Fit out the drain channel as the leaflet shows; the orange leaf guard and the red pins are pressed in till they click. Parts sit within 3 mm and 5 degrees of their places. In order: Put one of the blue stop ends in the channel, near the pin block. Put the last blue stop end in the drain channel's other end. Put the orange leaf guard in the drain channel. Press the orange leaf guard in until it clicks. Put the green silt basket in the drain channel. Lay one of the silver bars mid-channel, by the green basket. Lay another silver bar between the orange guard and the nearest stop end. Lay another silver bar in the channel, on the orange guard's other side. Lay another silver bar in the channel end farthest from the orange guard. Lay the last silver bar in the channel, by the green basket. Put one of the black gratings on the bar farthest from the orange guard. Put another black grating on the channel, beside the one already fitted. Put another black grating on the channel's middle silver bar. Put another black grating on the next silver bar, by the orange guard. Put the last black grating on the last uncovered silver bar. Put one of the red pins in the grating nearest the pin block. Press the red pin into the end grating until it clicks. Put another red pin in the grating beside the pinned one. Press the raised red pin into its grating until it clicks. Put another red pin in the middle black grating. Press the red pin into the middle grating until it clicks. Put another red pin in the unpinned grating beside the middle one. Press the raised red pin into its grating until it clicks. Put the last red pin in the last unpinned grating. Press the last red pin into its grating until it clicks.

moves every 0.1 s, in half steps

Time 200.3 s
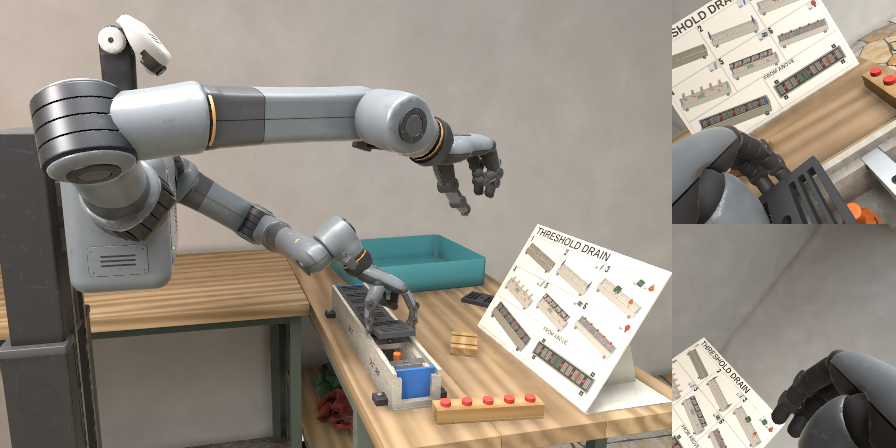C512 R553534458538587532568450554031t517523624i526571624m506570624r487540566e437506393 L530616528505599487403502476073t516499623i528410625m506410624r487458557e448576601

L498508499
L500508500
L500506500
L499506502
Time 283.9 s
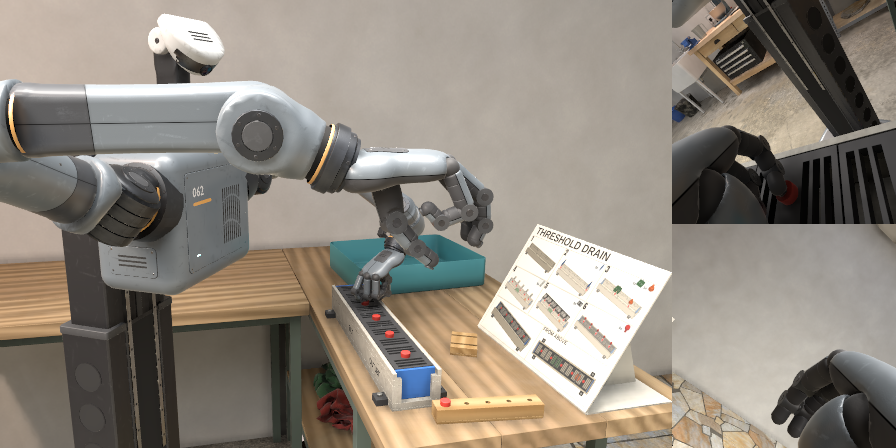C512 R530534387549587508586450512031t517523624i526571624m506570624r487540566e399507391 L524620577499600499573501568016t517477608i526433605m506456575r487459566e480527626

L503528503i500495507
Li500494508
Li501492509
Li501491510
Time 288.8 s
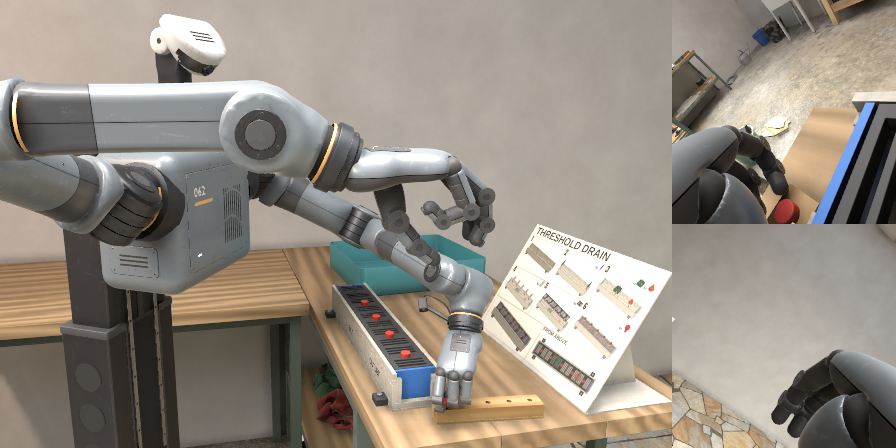C512 R531534387549587508586450512031t517523624i526571624m506570624r487540566e399507391 L553634479500600498532502595016t517476607i526431609m506456575r487459567e515572574

hold
hold
hold
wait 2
L500500500t500495500i500505500
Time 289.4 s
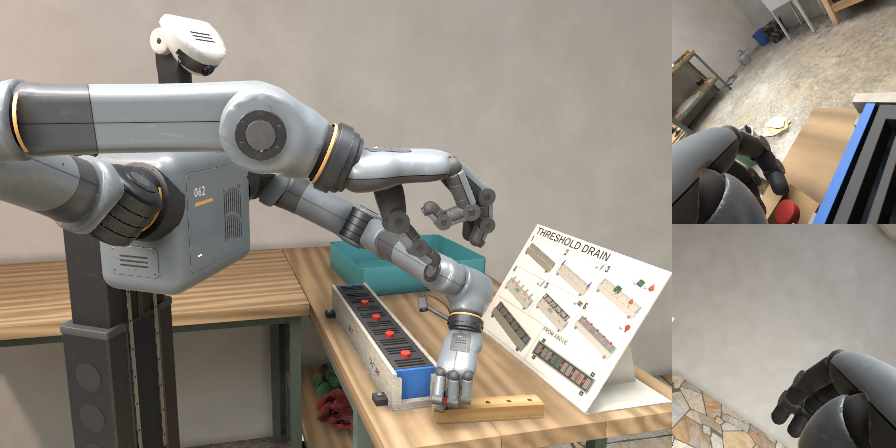C512 R531534387549587508586450512031t517523624i526571624m506570624r487540566e399507391 L553634479500600498531502595016t518476607i526431609m506456575r487459567e515572574

hold
Li500505500
Li500505500
Li500505500
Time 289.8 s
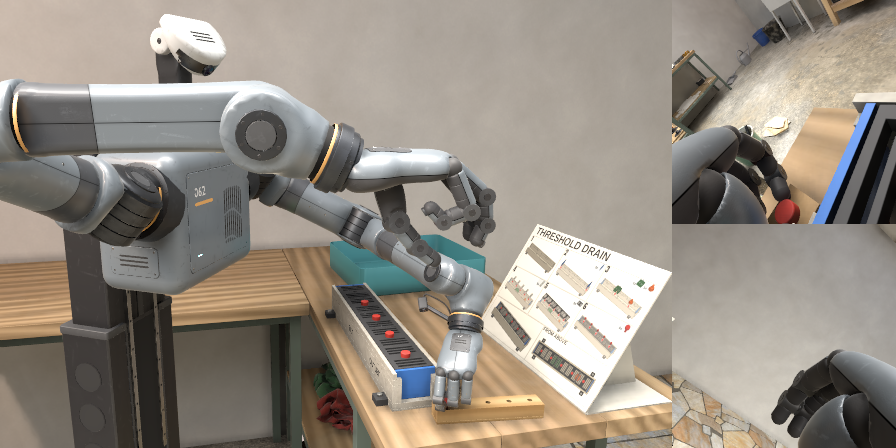C512 R531534387549587508586450512031t517523624i526571624m506570624r487540566e399507391 L553634479500600498531502595008t518471607i525438609m506456575r487459567e515572574

Lt500499500i500505500
Lt500497500i500501500
Lt500500499i500501499
Lt500498499i500503498m500500498r500500498
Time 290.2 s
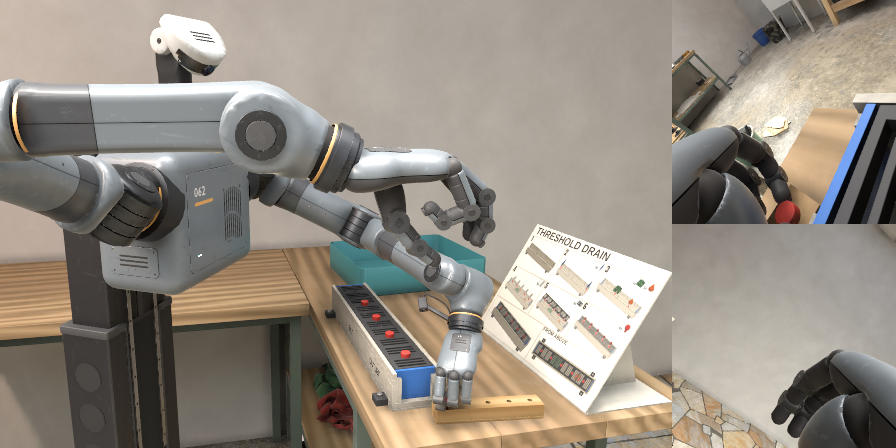C512 R531534387549587508586450512031t517523624i526571624m506570624r487540566e399507391 L553634479500600498532502595006t517471607i525440609m506456575r487459567e515572574

Lt500497499i499505498m500500497r500500497
L500494500i500504498m500500497
L500482500t501496499i500504499m500500497r500500497
L500470500t501497499i500503499m500500497r500500497
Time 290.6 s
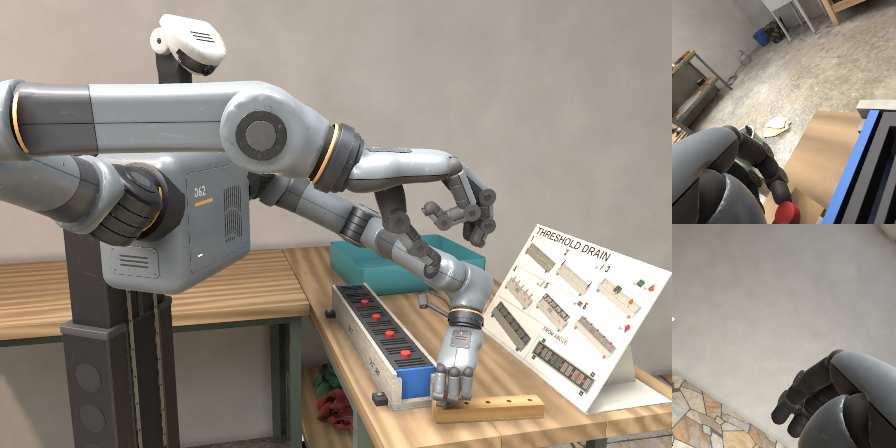C512 R531534387549587508586450512031t517523624i526571624m506570624r487540566e399507391 L553631479500600498531502595005t517470607i525441609m506456571r487459563e515571575

L499464502t501498499i500502499m500500497
L497448503m500500497r500499498
L498424506
L493408523500502500500
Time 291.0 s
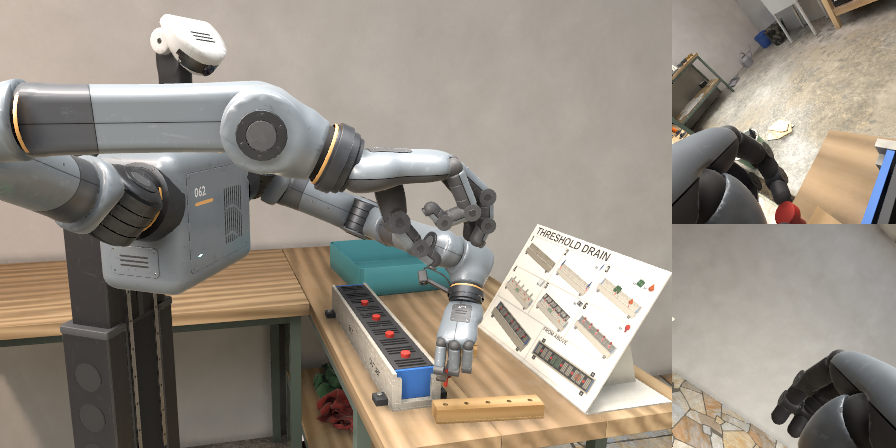C512 R531534387549587508586450512031t517523624i526571624m506570624r487540566e399507391 L553617480500600497532502595006t517470607i525441609m506456568r487458560e517567578

L484410552500504500500
L474432580499506502500
L466464605500506503500t501497499i500504499e466466595
L464488616502506501500r500500499
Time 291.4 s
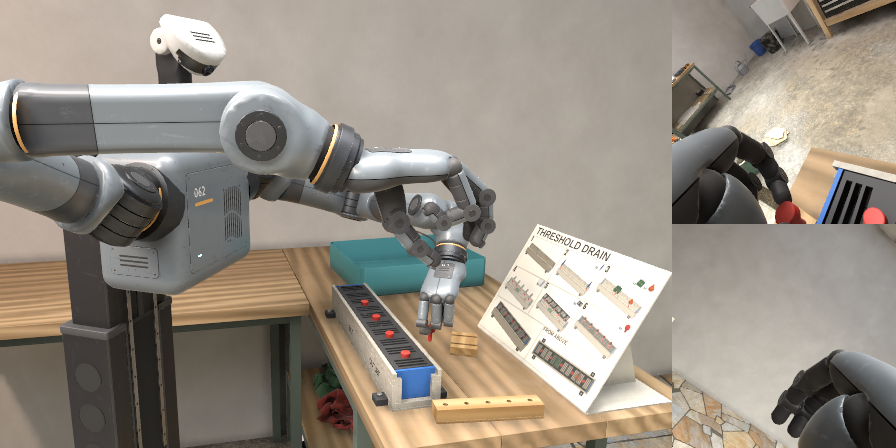C512 R531534387549587508586450512031t517523624i526571624m506570624r487540566e399507391 L546605499500600497535503594005t517470607i525441609m506456567r487458560e513559594

L463498618502508501500t501496499i500504498m500500498r500500498
L461502617502508501500i500505498r500499498
L463504618500506503500m500500497r500499498
L463504618500506503500m500499498r500499498
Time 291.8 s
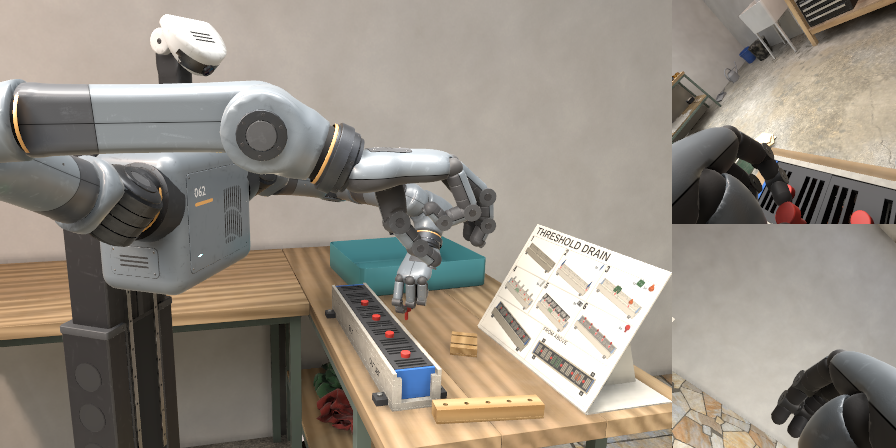C512 R531534387549587508586450512031t517523624i526571624m506570624r487540566e399507391 L538605524500600497540503592005t517470607i525441609m506456565r486457558e499551614

L463502618502508501500
L463502618502508501500e432410549
L463502618500508503500e436388532
L461502617500508503500
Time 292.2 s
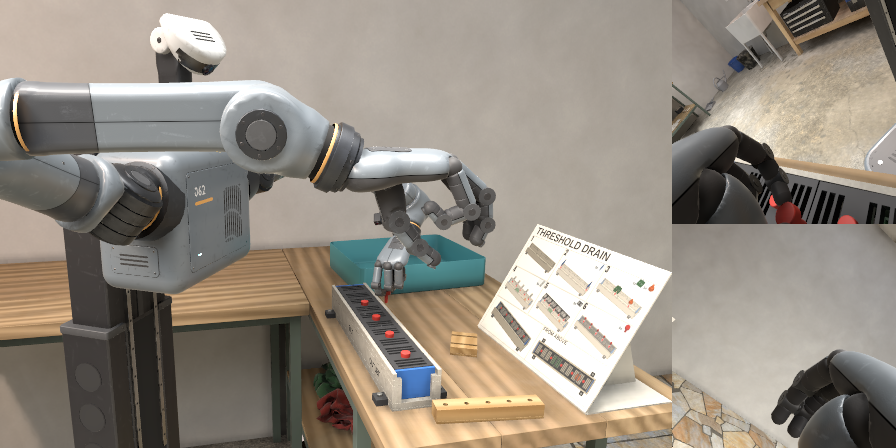C512 R531534387549587508586450512031t517523624i526571624m506570624r487540566e399507391 L530605550499600497545503589006t517470607i525441609m506455564r486457557e483531625

L463502618502506501500
L464502616502506501500
L464502616500506503500
L464502619499506502500
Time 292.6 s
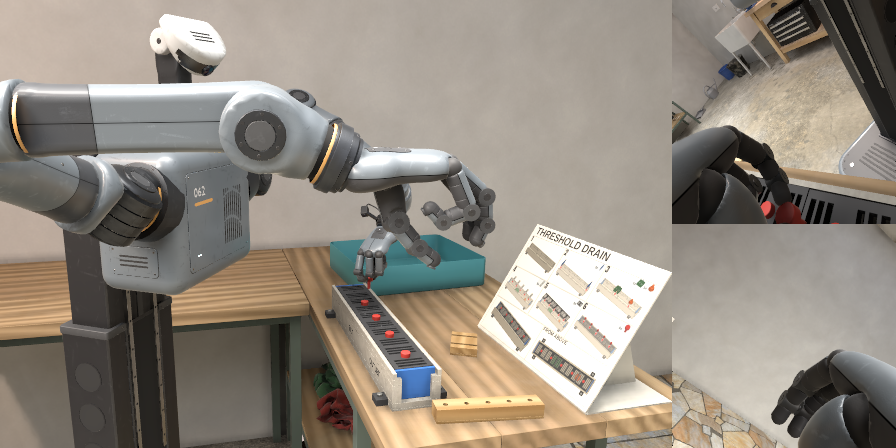C512 R531534387549587508586450512031t517523624i526571624m506570624r487540566e399507391 L521605575499600497549503587006t517470607i525441609m506455564r486457557e475504620

L466502621500508500500
L470510606502506501500e481482494
L476526584502504501500e491506508
L485538555
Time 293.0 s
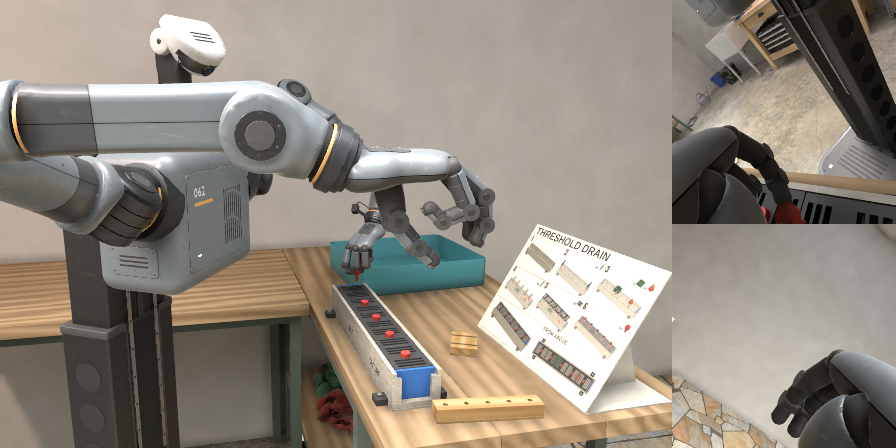C512 R531534387549587508586450512031t517523624i526571624m506570624r487540566e399507391 L515608596499600497552503585006t517470607i525441609m506455564r486457557e471499618

L492540528502502501500
L498528509i500503498
L500512500t501498499i500502498m500500501r500501501
Li500502499m500501502r500501502
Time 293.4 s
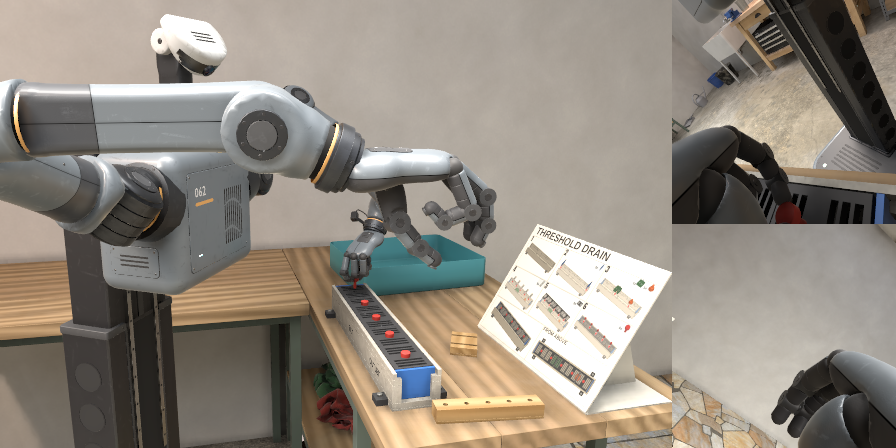C512 R531534387549587508586450512031t517523624i526571624m506570624r487540566e399507391 L514613598499600498553503585006t517470607i525441609m506455565r487458557e472502620

Lm500501503r500501503
Lm500501503r500501503
L500502503t500497499i500504498
L500506503t500496499m500500499r500500499
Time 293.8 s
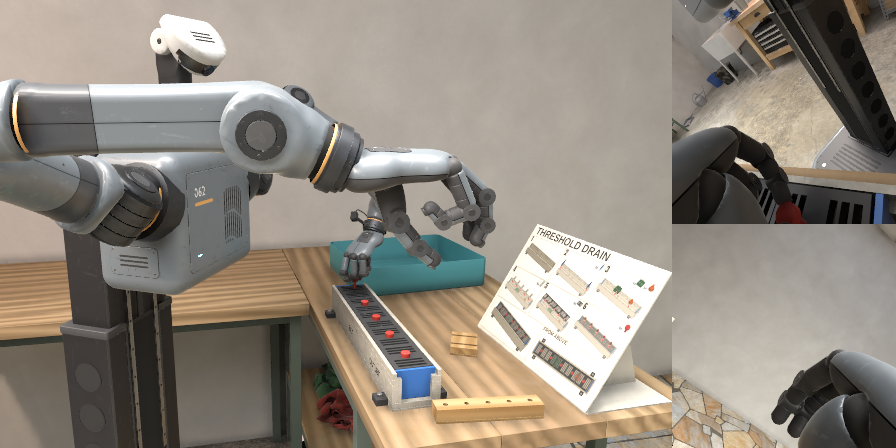C512 R531534387549587508586450512031t517523624i526571624m506570624r487540566e399507391 L514614598499600498553502585005t517470607i525441609m506456568r487459560e472502620

L502510501t500495499i499505498m500499498r500499498
L502510501
L502510501m500499498r500499499
L500508500
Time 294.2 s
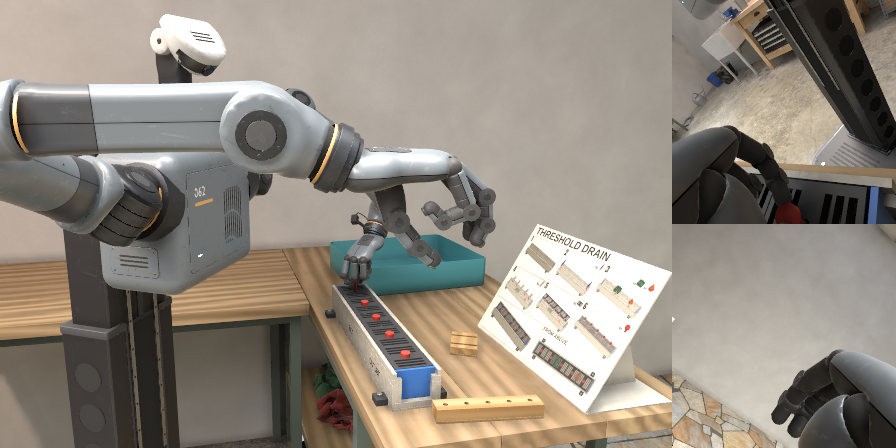C512 R531534387549587508586450512031t517523624i526571624m506570624r487540566e399507391 L515616598499600498553502585005t517470608i525441609m506455565r487458558e473504620

L500506500
L500506500
L500506500
L498508499
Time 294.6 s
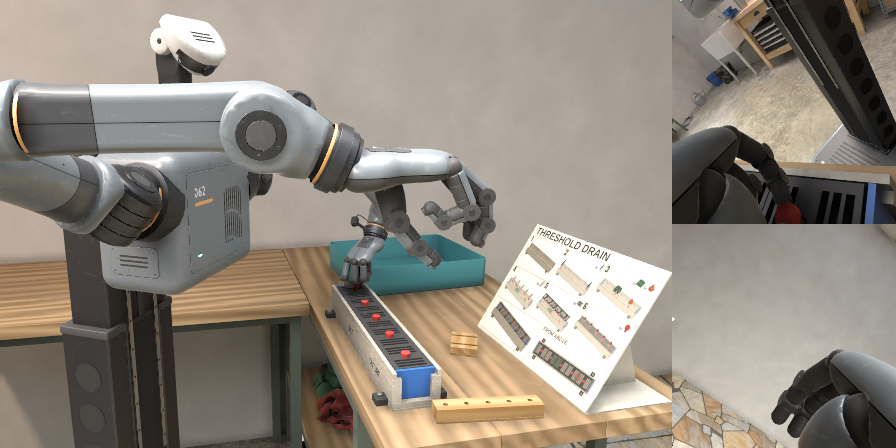C512 R531534387549587508586450512031t517523624i526571624m506570624r487540566e399507391 L515617598499600498553502585006t517470608i525441609m506455564r486457558e473505621

L498510499
L500510500t502495498r500500499
L502498501t502494498i499506497
Lm500500499r500500499
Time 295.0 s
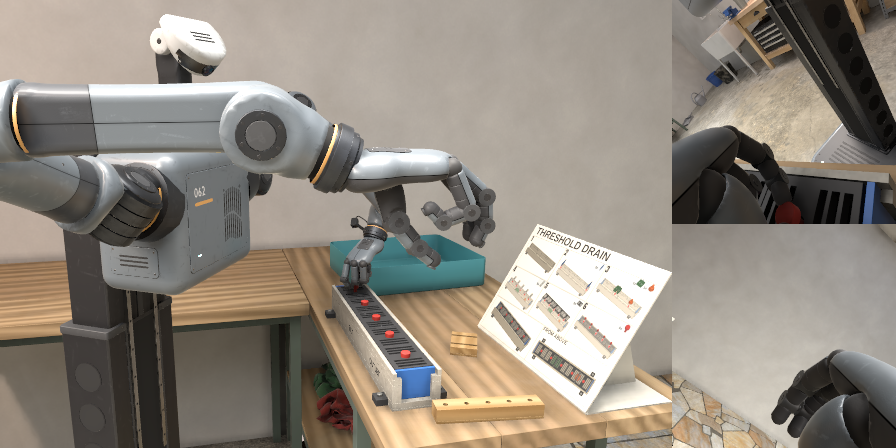C512 R531534387549587508586450512031t517523624i526571624m506570624r487540566e399507391 L515618598499600498553502585005t517470608i525441609m506455564r486457557e473506621

L500496500
hold
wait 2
L500500500t502492497i499508496
L500504500t502491496i499509495
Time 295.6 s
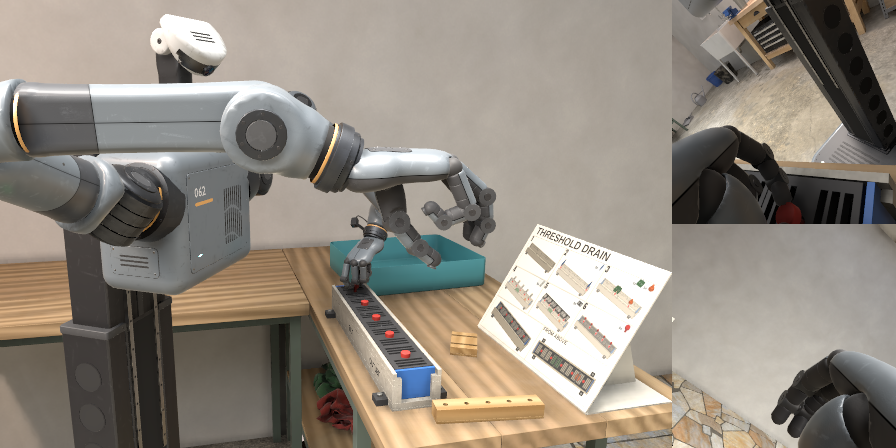C512 R531534387549587508586450512031t517523624i526571624m506570624r487540566e399507391 L515618598499600498553502585005t517470608i525441609m506455564r486457557e473506621

L500508500t502494498i500506497r500500499
L500510500t502495498i500505497
L499512502
L499512502t502493498i500506497
